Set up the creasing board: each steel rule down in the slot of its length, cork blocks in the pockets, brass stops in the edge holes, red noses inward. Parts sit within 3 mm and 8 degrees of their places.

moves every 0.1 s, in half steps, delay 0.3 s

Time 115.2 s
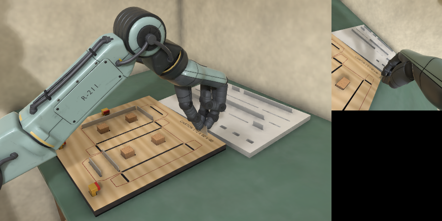C529 R517592395511599496580494559000t520547648i530564650m508563650r487552567e424576343

R406502456496500499500
R406504456496502499500
R411512457494502498500
R422526465
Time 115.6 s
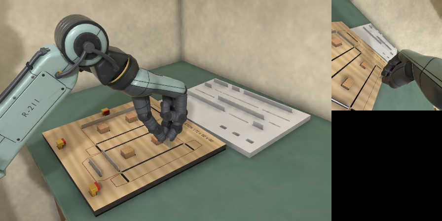C529 R497592385513599493581494558000t520547648i530564650m508563650r487552567e406581335

R441538473497500501500
R471542485497500501500
R492536497
R500522500
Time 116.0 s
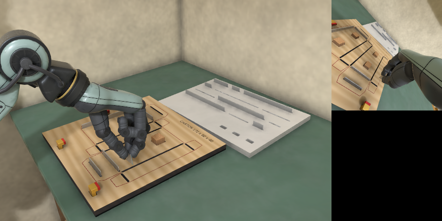C529 R479595377514598490581494558000t520547648i530564650m508563650r487552567e386582324

hold
hold
R501502503
R503508507
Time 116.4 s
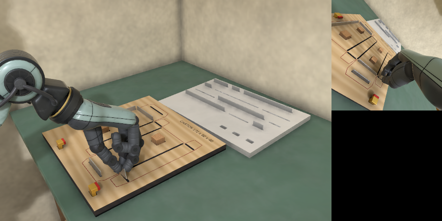C529 R477602375514598489581495558000t520547648i530564650m508563650r487552567e379582320

R503510507499498502500
R502508504
R501504503
R496504502503500499500
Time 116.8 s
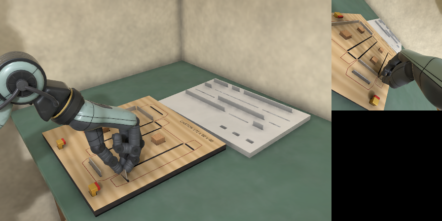C529 R477603376514598489581495558000t520547648i530564650m508563650r487552567e380582320

R498506499511500505500
R503506495517500511500
R503504495510500509500
hold
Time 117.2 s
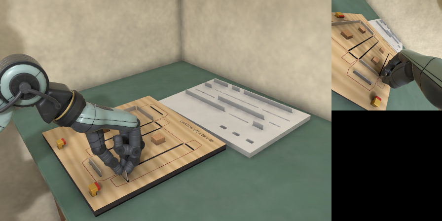C529 R477604377513599491581495559000t519547648i530564650m508563650r487552567e380582320

hold
R501506498507500504500t501511496i499494498m499495497
R503510495512500508500t500504499i500498499m500498499
R503508495508500506500t500499500i500501500m500501500
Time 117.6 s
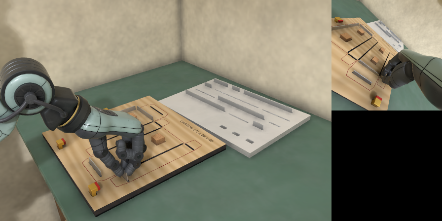C529 R477605376508600497581495558000t519547648i530564650m508563650r487552567e380582321

R501504498
Rt500499500i500501500m500501500
Rt500499500i500501500
Rt500497500i500503500m500503500
